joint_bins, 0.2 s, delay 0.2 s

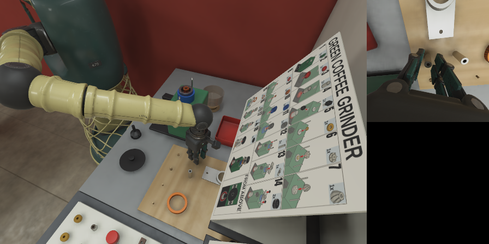R joints 102 4 64 75 -71 -70 55, 805 178 815, 0 0 -100, 18 -98 0, 28. Torso joints 561. Camera 1130 -86 1491, -56 35 -75, 55 84 -2

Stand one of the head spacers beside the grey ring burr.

127 128 128 127 128 128 125 0 128
